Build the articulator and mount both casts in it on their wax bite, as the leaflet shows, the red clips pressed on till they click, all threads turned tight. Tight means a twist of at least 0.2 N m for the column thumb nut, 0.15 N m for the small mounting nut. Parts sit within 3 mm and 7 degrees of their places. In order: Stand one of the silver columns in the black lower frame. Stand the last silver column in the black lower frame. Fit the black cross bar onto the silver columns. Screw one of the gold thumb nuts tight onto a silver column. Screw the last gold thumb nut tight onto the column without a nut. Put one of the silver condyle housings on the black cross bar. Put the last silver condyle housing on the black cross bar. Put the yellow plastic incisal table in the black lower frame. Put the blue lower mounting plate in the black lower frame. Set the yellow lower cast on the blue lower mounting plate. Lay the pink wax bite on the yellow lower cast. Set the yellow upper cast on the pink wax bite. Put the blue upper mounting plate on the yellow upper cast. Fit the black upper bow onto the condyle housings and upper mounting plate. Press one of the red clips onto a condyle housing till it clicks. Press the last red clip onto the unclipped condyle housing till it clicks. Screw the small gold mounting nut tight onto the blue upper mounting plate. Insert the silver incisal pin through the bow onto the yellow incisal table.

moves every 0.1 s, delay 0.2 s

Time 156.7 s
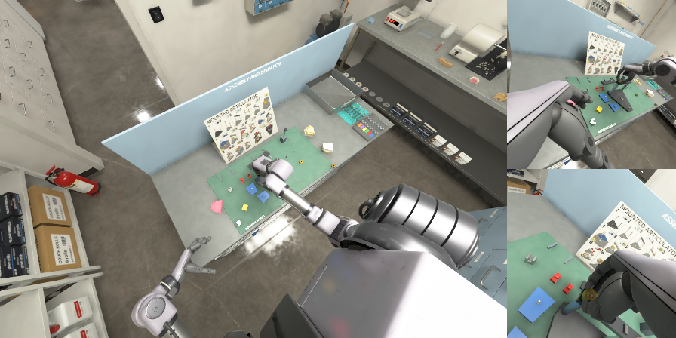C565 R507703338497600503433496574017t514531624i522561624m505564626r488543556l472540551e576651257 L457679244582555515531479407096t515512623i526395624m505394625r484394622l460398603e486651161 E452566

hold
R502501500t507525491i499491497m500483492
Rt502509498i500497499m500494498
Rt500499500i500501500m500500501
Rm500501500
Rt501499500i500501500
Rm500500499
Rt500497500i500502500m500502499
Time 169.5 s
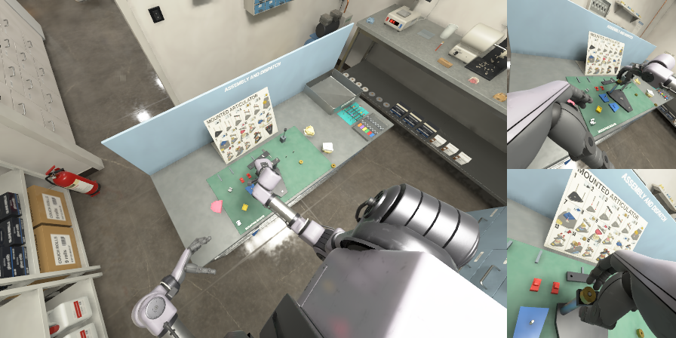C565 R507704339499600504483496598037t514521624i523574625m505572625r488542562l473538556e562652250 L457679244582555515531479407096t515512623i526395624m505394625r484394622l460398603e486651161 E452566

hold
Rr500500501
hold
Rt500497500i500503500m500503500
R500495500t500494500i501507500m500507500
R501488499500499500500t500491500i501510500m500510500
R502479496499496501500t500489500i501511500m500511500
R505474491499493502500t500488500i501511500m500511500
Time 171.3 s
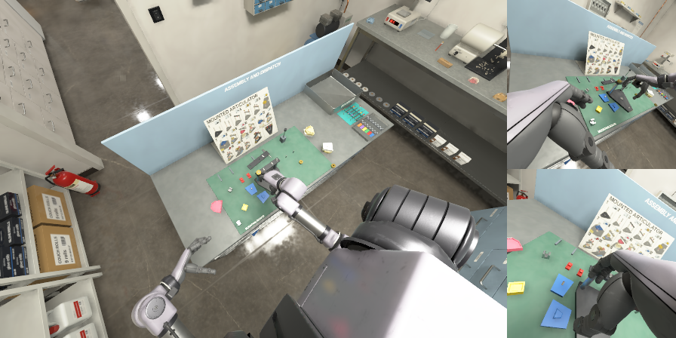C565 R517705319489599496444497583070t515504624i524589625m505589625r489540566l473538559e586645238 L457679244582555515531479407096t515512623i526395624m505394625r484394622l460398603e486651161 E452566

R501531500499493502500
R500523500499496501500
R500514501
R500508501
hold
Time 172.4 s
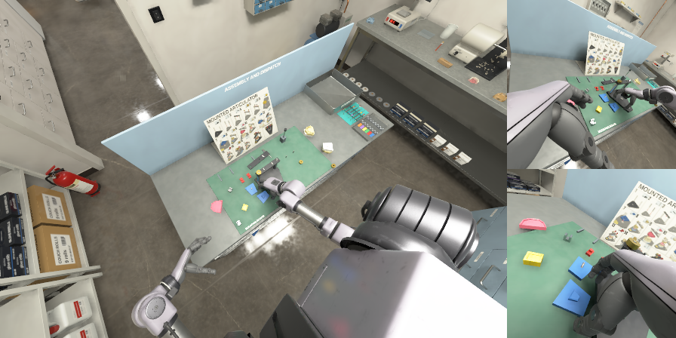C565 R517726318486598490429498571070t515504624i524589625m505589625r489540566l473538559e587647248 L457679244582555515531479407096t515512623i526395624m505394625r484394622l460398603e486651161 E452566

R499511500
R500510500
R501508500
R502504501
R502502502
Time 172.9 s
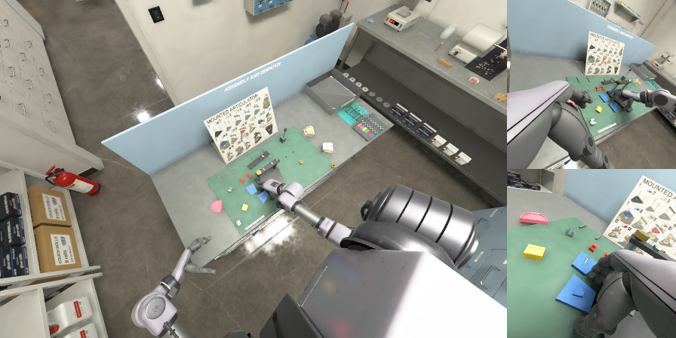C565 R517732317486598489429498571070t515504624i524589625m505589625r489540566l473538559e584648248 L457679244582555515531479407096t515512623i526395624m505394625r484394622l460398603e486651161 E452566

R504501503
R505500504
R507500505
R509500507
R512500509
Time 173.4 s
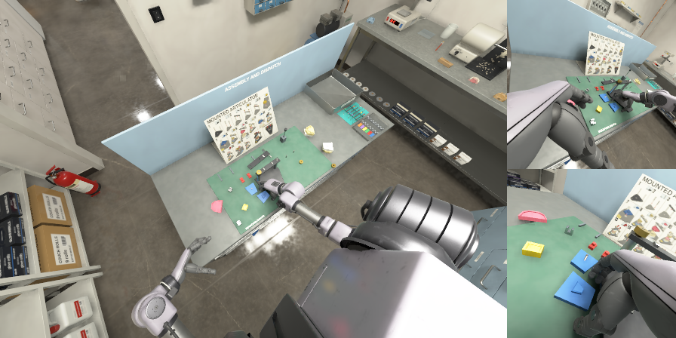C565 R518733318486598489429497571071t515504624i524589625m505589625r489540566l473538559e585648250 L457679244582555515531479407096t515512623i526395624m505394625r484394622l460398603e486651161 E452566

R512500509
R512500509
R511500508m500499500
R510500508
R509500507
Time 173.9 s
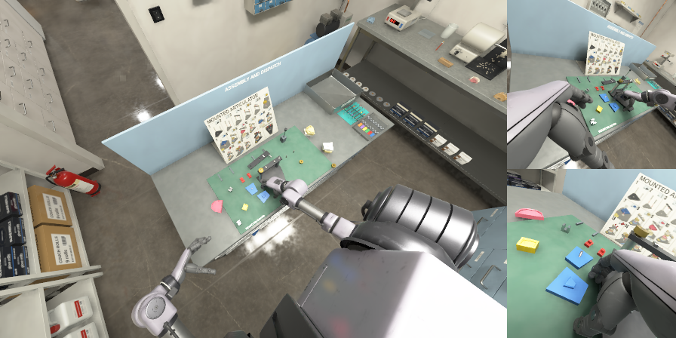C565 R521733321486598489429497570071t515504624i524589625m505590625r489540566l473538559e588647253 L457679244582555515531479407096t515512623i526395624m505394625r484394622l460398603e486651161 E452566

Rm500498500
hold
R504501502
hold
R503500501t500504500i500497500m500498500
R499499498t500507500i499493500m500495500
R495496495
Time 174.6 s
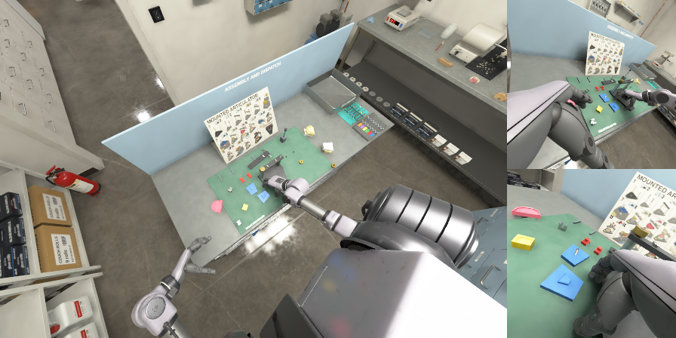C565 R524733322486598489429497570071t515504624i524589625m505590625r489540566l473538559e590646254 L457679244582555515531479407096t515512623i526395624m505394625r484394622l460398603e486651161 E452566

R493490494t500505500i500495500m500495500
R496485496t500502501i500499501m500499500
R500484500t501508500i500496500m500496499r500500499l500500499
R505487503500502500500t500501500i500499500m500499500r500499500l500500501
R515490506500505500500t500503500i500498500m500498500l500500501
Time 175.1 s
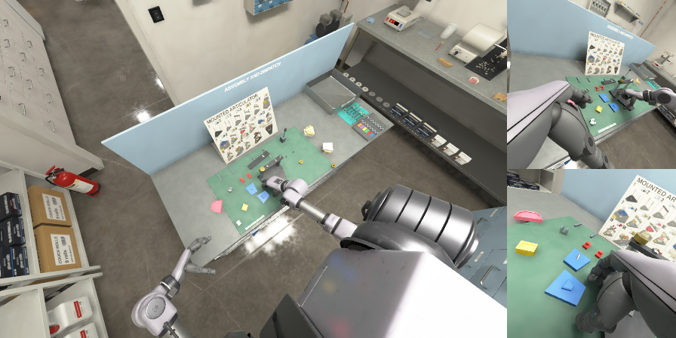C565 R522729321486599490429498571057t515511624i524582625m505584625r489540566l473538559e590646251 L457679244582555515531479407096t515512623i526395624m505394625r484394622l460398603e486651161 E452566

R526491510501508499500t500497500i500501500l500500501
R537493515501512499500t500498500
R545495519501516499500i500501500m500499500r500501500
R550497520501520498500
R551498520501523497500
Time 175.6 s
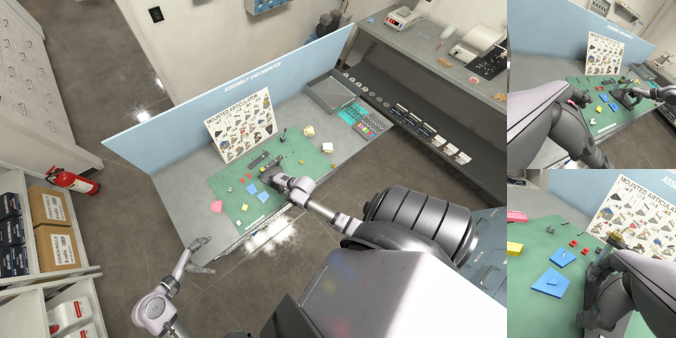C565 R532724325486599492438498578054t515513624i524581625m505582625r489539566l473538560e599642252 L457679244582555515531479407096t515512623i526395624m505394625r484394622l460398603e486651161 E452566

R550499520501525497500
R550499521501526497500
R551500521501527497500
R552500522501528496500
R551501521500528496500
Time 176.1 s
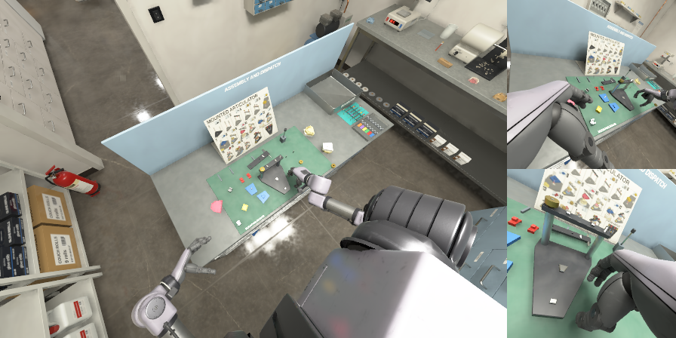C565 R558722335488599498474499596054t515512624i524581625m505582625r489540566l473538560e613633257 L457679244582555515531479407096t515512623i526395624m505394625r484394622l460398603e486651161 E452566

R550501521500529497500
R550501521500528497500
R552502522499528496500
R551502522499527497500
R551503522499526497500
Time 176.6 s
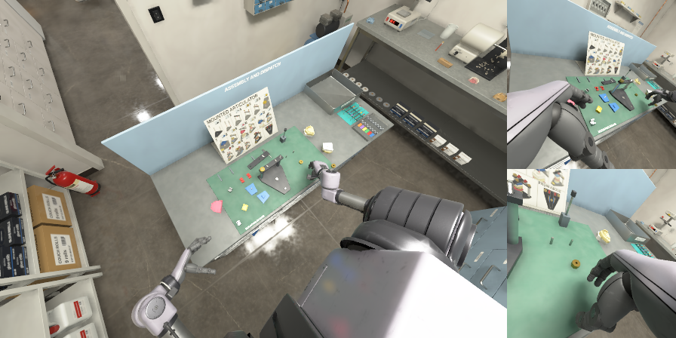C565 R585722346494600502523499597054t515512624i524581625m505582625r489540566l473538560e619627266 L457679244582555515531479407096t515512623i526395624m505394625r484394622l460398603e486651161 E452566

R551504521498523497500
R549505520498520497500
R545506519499517498500
R536507515499513499500
R524509510499508499500
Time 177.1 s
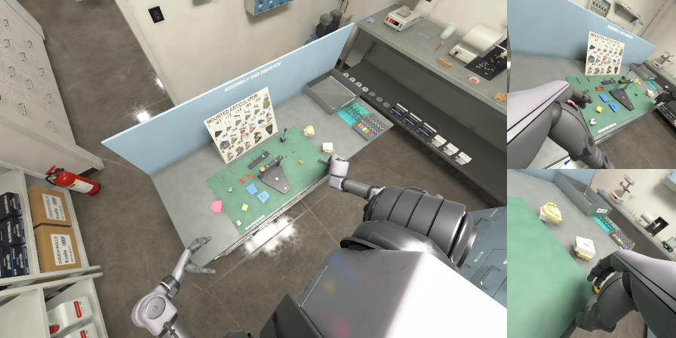C565 R611724357499600501561500579054t515512624i524581625m505582625r489540566l473538560e619625276 L457679244582555515531479407096t515512623i526395624m505394625r484394622l460398603e486651161 E452566

R514510506499505499500
R506509502
R502506500
R500503500
hold
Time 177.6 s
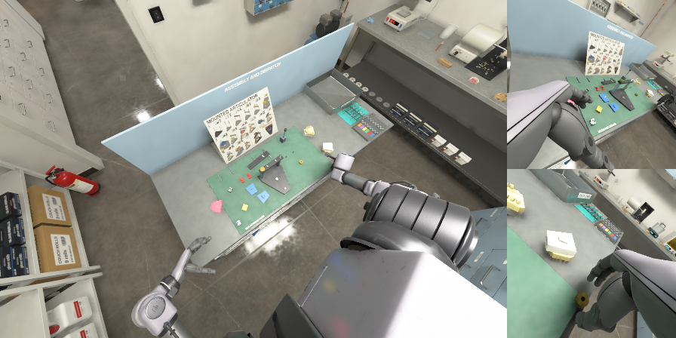C565 R623728362500600500572501569054t515512624i524581625m505582625r489540566l473538560e614628281 L457679244582555515531479407096t515512623i526395624m505394625r484394622l460398603e486651161 E452566

hold
hold
R500504499500499500500t500502500i500498500m500498500
R499508499500498500500t500505500i500495500m500495500
R499508499500498500500t500509500i499492500m500492500
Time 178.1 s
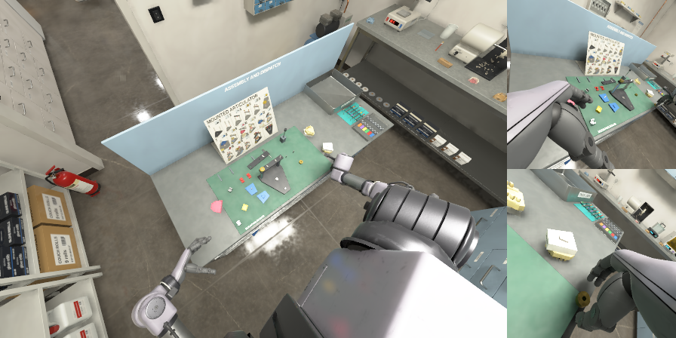C565 R623729362500600500572500569054t515512624i524581625m505582625r489540566l473538560e613629281 L457679244582555515531479407096t515512623i526395624m505394625r484394622l460398603e486651161 E452566

R499506500t500511500i499490500m500490500
R500506500t500511500i499489500m500489500
R499505500t500510500i499489500m500489500
R500503500t500509500i500495500m500495500
R501501500t500503500i500495500m500495500
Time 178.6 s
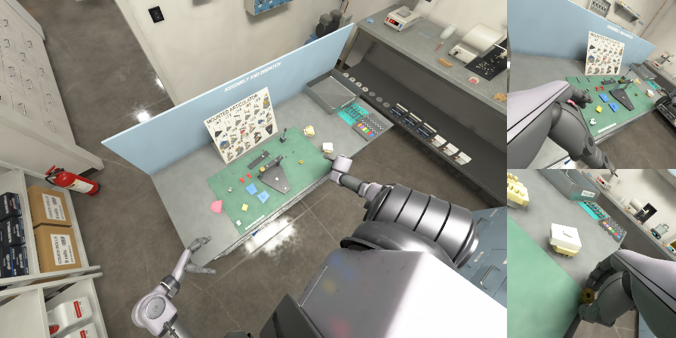C565 R623733361500600500570500571029t515525624i522569625m505569625r489540566l473538560e610632281 L457679244582555515531479407096t515512623i526395624m505394625r484394622l460398603e486651161 E452566

Ri500498499m500499499
Rt501507498i500495499m500496499r500500498l500500498
Rt501514495i499493497m500494497r500500497
Rt501516495i499492498m500493497l500500497
Rt501516495i499491498m500491497r500500497
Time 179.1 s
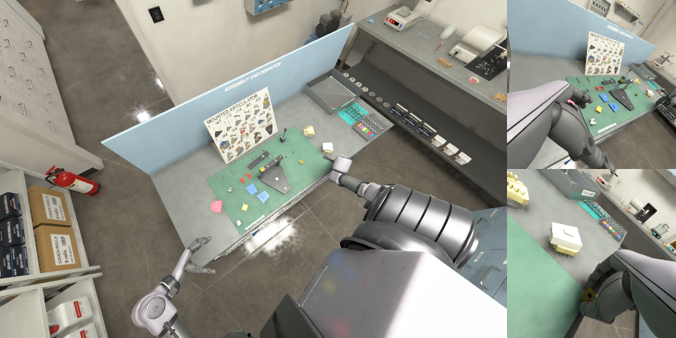C565 R623733361500600500570500571021t515529624i522564625m505564625r489540565l473538559e609632281 L457679244582555515531479407096t515512623i526395624m505394625r484394622l460398603e486651161 E452566

Rr500500497l500500498
Rl500500498
Rr500500497l500500498
hold
Rr500501497l500501498
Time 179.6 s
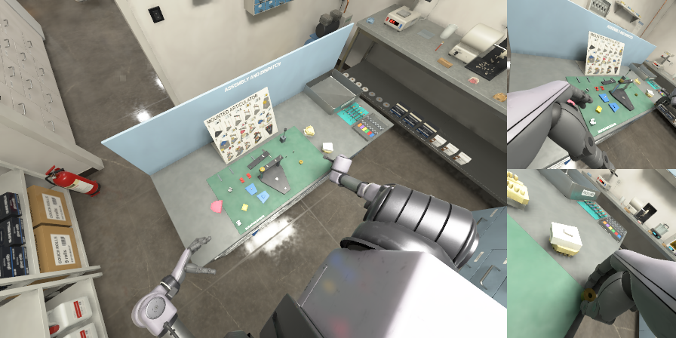C565 R623734361500600500570500571019t515530624i522563625m505563625r489540561l473538556e609632281 L457679244582555515531479407096t515512623i526395624m505394625r484394622l460398603e486651161 E452566

hold
R499495500500499500500
R496490500500496500500r500501498l500501498
R488484501499488501500
R478480501497479502500
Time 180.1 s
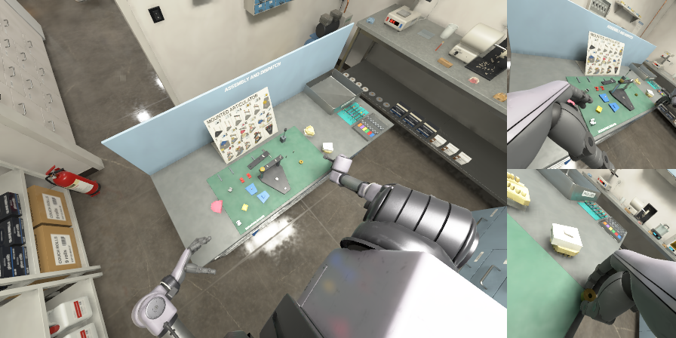C565 R622732361500600500570500572019t515530624i522563625m505563625r488541557l473539553e610632281 L457679244582555515531479407096t515512623i526395624m505394625r484394622l460398603e486651161 E452566

R468478501495469503500
R461478501494460503500t502516496r500501500l500501499
R459479501494455502500
R460481501494454502500
R463483501494454501500
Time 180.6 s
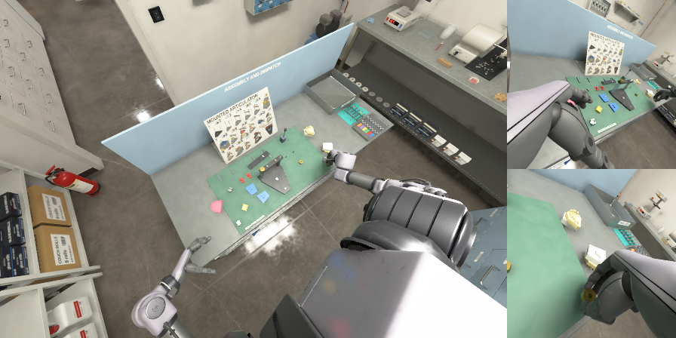C565 R608722362499600492526508596019t515530624i522563625m505563625r488543556l472540551e621621281 L457679244582555515531479407096t515512623i526395624m505394625r484394622l460398603e486651161 E452566

R465484502495454500500
R467485501496456499500
R467486501497457499500
R468486500498457499500
R468486500499456500500
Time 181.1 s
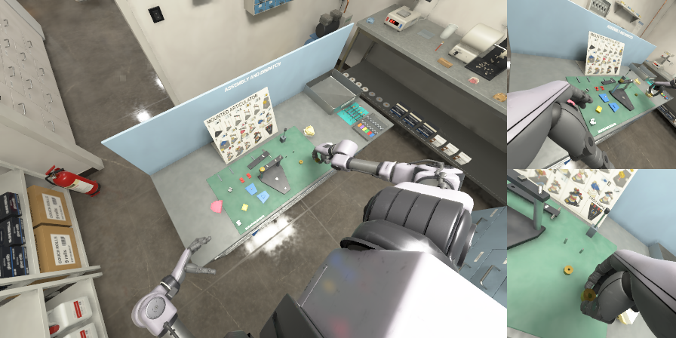C565 R590714362509599486449517584019t515530624i522563625m505563625r488543556l472540551e625611291 L457679244582555515531479407096t515512623i526395624m505394625r484394622l460398603e486651161 E452566

R468486500499455501500
R467486500499454501500
R465485500500452502500
R465485499499453504500
R464485499498453505500
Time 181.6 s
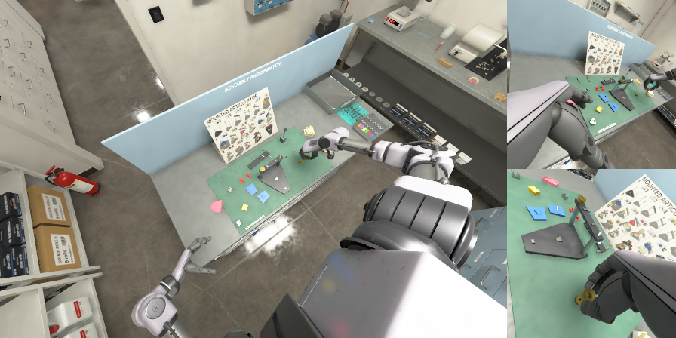C565 R576708362517598495406518530019t515530624i522563625m505563625r488543556l472540551e621606303 L457679244582555515531479407096t515512623i526395624m505394625r484394622l460398603e486651161 E452566

R463485500498453505500
R460485501497453506500
R458485501496454505500
R457487501495458504500
R459489501495464503500
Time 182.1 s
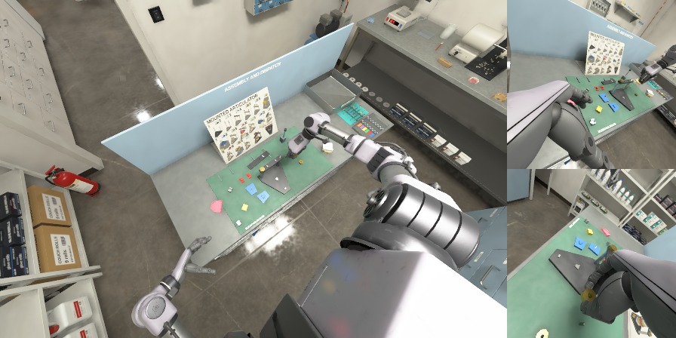C565 R555700362507600505418508443019t515530624i522563625m505563625r488543556l472540551e605619309 L457679244582555515531479407096t515512623i526395624m505394625r484394622l460398603e486651161 E452566

R466495501496473502500
R476501501498483501500
R488505500499492500500
R495505500t503516495
R499503500
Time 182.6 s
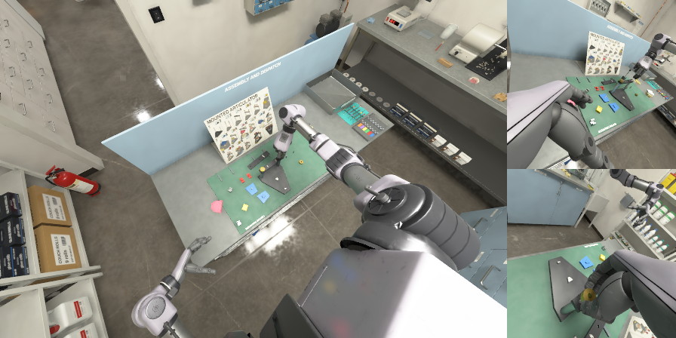C565 R538697363500600501455501411019t515530624i522563625m505563625r488543556l472540551e576630314 L457679244582555515531479407096t515512623i526395624m505394625r484394622l460398603e486651161 E452566

R500502500
hold
hold
hold
R500501500499499500500
R499503501498499500500
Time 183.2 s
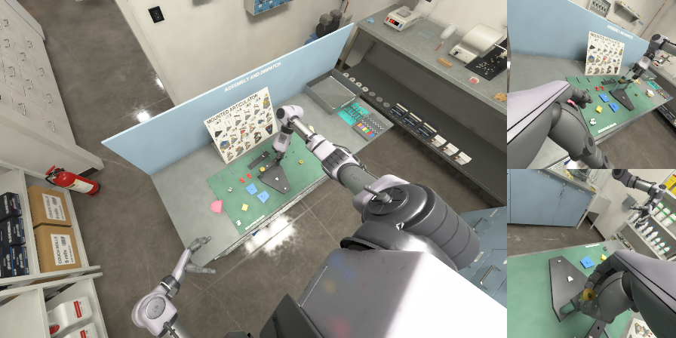C565 R538698363501600501456501410019t516530624i522563626m505563625r488543556l472540551e573631314 L457679244582555515531479407096t515512623i526395624m505394625r484394622l460398603e486651161 E452566

R499504501
R500504500
R501504500
R500503500
hold
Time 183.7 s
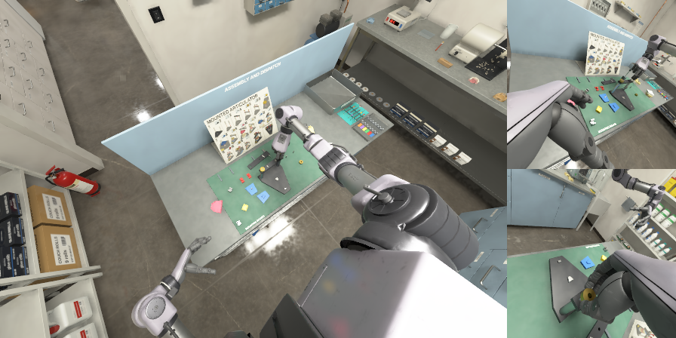C565 R537700363500600499457499410019t516530624i522563626m505563625r488543556l472540551e570631315 L457679244582555515531479407096t515512623i526395624m505394625r484394622l460398603e486651161 E452566

R500501500
hold
hold
R500502500
R500504500
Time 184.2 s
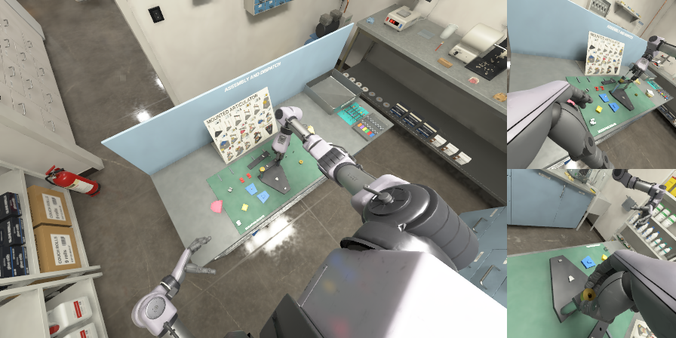C565 R537701363501600499457499410019t516530624i522563626m505563625r488543556l472540551e569631315 L457679244582555515531479407096t515512623i526395624m505394625r484394622l460398603e486651161 E452566

R500505500t501516495
R500503500
hold
hold
R500501500500509500500
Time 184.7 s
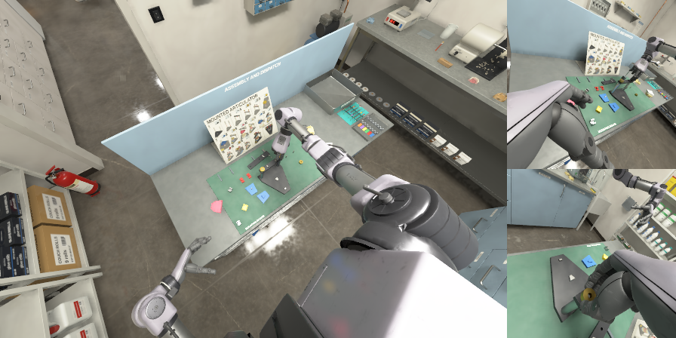C565 R537702363500600499457500410019t516530624i522563626m505563625r488543556l472540551e568631315 L457679244582555515531479407096t515512623i526395624m505394625r484394622l460398603e486651161 E452566

R500501499500520500500
R499500498500536500500
R499500498500550500500
R499500497500556501500
R498500498501558501500
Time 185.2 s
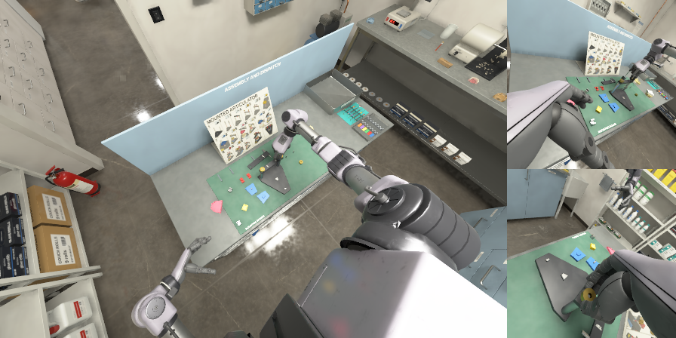C565 R537702363501600499428500431019t515530624i522563625m505563625r488543556l472540551e578631313 L457679244582555515531479407096t515512623i526395624m505394625r484394622l460398603e486651161 E452566

R498499498501555501500
R497498499500552501500
R497499500500550502500
R498499500501548502500
R499499500502549501500
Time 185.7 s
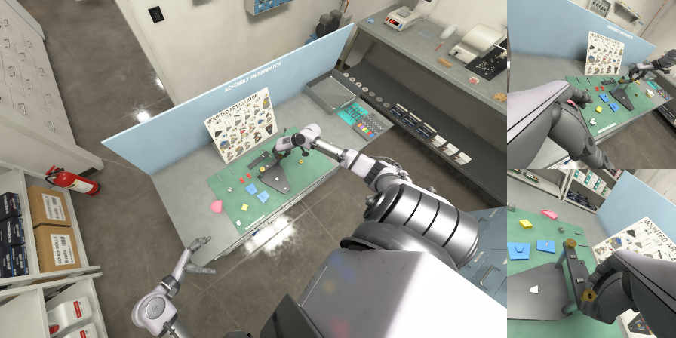C565 R537702362501600499402502521019t514529624i522562625m505563625r488543556l472540551e604626300 L457679244582555515531479407096t515512623i526395624m505394625r484394622l460398603e486651161 E452566

R499500500502551501500
R500500500501552501500
R500500500501554500500
R500500499501557499500
R499501499501559499500
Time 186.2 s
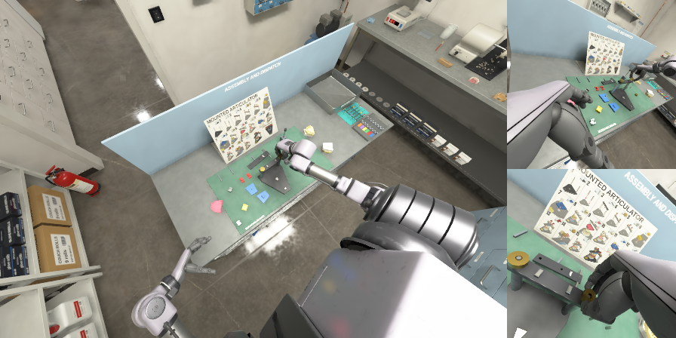C565 R537702363499600499455500589019t514529624i522562625m505563625r488543556l472540551e602637282 L457679244582555515531479407096t515512623i526395624m505394625r484394622l460398603e486651161 E452566

R499501499501558499500
R499500499500558499500
R499500499500558499500
R500501499500558499500
R500501500500554499500
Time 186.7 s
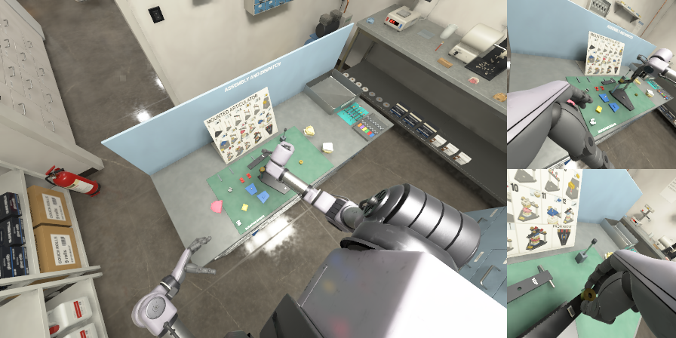C565 R536702363499600501554500584019t514530624i522563626m505564625r488543556l472540551e576649275 L457679244582555515531479407096t515512623i526395624m505394625r484394622l460398603e486651161 E452566

R500501500500542499500
R500501499499528499500
R500501499499515499500
hold
R500501499500501500500
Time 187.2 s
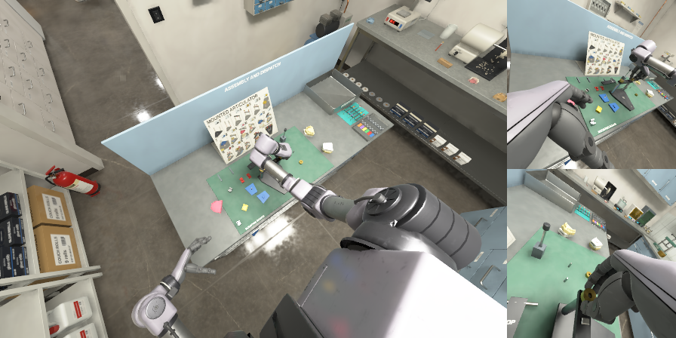C565 R537703363501600501596499527019t515530624i522563626m505564625r488543556l472540551e556648286 L457679244582555515531479407096t515512623i526395624m505394625r484394622l460398603e486651161 E452566

hold
Rt502511497i500494498m500494498
Rt501503499i500498499m500498499
Rt500499500i500501500m500501500
hold
Rt500499500i500501500m500501500
Ri500501500m500501500
Rt500497500i500503500m500503500
Rt500492500i501509500m500507500r500499503l500499503
Rt500493500r500498506l501498505
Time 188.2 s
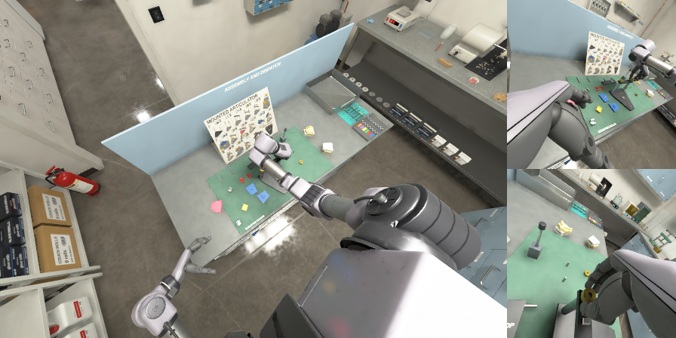C565 R537703363501600501597499525023t515528624i522565626m505566625r488543556l472540551e555648287 L457679244582555515531479407096t515512623i526395624m505394625r484394622l460398603e486651161 E452566

R500500500t500496500i500505500m500504500r500497507l501498506
Rr500498506l500499505
Ri500499500r500499504l500499504
Rr500500503
hold
